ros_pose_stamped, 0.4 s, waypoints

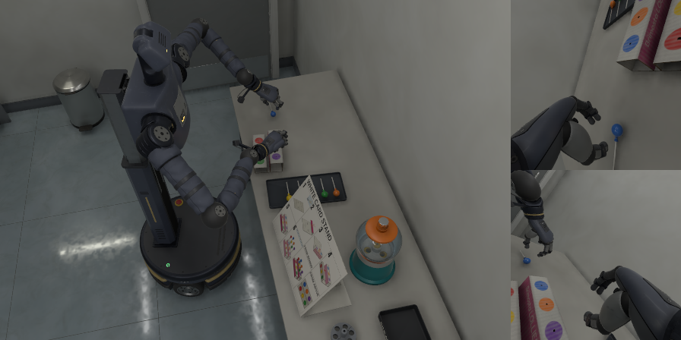R 495 35 926, 37 44 -82, 52 63 57, 40, tips 15 20 124, 24 74 126, 7 74 125, -10 40 66, -21 39 59. L 455 368 835, 16 34 -93, -91 41 -1, 40, tips 15 -19 124, 23 -74 125, 6 -74 125, -10 -40 66, -21 -39 60. Base. Camera 539 -1342 2453, -7 63 -78, 100 4 -6
right_pose: {position: {x: 0.4952, y: 0.0351, z: 0.9256}, orientation: {x: 0.321, y: 0.898, z: 0.282, w: 0.102}}
right_gripper: {position: 0.0397}
right_thumb: {thumb_x: 0.0147, thumb_y: 0.0196, thumb_z: 0.1242}
right_index: {index_x: 0.0238, index_y: 0.0743, index_z: 0.1256}
right_middle: {middle_x: 0.0065, middle_y: 0.0743, middle_z: 0.1254}
right_ring: {ring_x: -0.0099, ring_y: 0.0402, ring_z: 0.0662}
right_little: {little_x: -0.0215, little_y: 0.0387, little_z: 0.0594}
left_pose: {position: {x: 0.4552, y: 0.3680, z: 0.8346}, orientation: {x: -0.535, y: 0.824, z: 0.100, w: 0.161}}
left_gripper: {position: 0.0399}
left_thumb: {thumb_x: 0.0151, thumb_y: -0.0192, thumb_z: 0.1239}
left_index: {index_x: 0.0233, index_y: -0.0740, index_z: 0.1252}
left_middle: {middle_x: 0.0065, middle_y: -0.0743, middle_z: 0.1248}
left_ring: {ring_x: -0.0097, ring_y: -0.0404, ring_z: 0.0665}
left_little: {little_x: -0.0214, little_y: -0.0388, little_z: 0.0600}
base: {forward: 0.0000, left: 0.0000, turn_left: 0.000}

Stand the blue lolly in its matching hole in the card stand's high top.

right_pose: {position: {x: 0.4952, y: 0.0349, z: 0.9256}, orientation: {x: 0.321, y: 0.898, z: 0.283, w: 0.102}}
right_gripper: {position: 0.0393}
right_thumb: {thumb_x: 0.0148, thumb_y: 0.0196, thumb_z: 0.1242}
right_index: {index_x: 0.0238, index_y: 0.0744, index_z: 0.1256}
right_middle: {middle_x: 0.0065, middle_y: 0.0744, middle_z: 0.1253}
right_ring: {ring_x: -0.0100, ring_y: 0.0402, ring_z: 0.0665}
right_little: {little_x: -0.0208, little_y: 0.0388, little_z: 0.0587}
left_pose: {position: {x: 0.4555, y: 0.3666, z: 0.8132}, orientation: {x: -0.534, y: 0.824, z: 0.101, w: 0.161}}
left_gripper: {position: 0.0298}
left_thumb: {thumb_x: 0.0161, thumb_y: -0.0302, thumb_z: 0.1219}
left_index: {index_x: 0.0233, index_y: -0.0690, index_z: 0.1242}
left_middle: {middle_x: 0.0065, middle_y: -0.0693, middle_z: 0.1239}
left_ring: {ring_x: -0.0098, ring_y: -0.0404, ring_z: 0.0645}
left_little: {little_x: -0.0214, little_y: -0.0398, little_z: 0.0580}
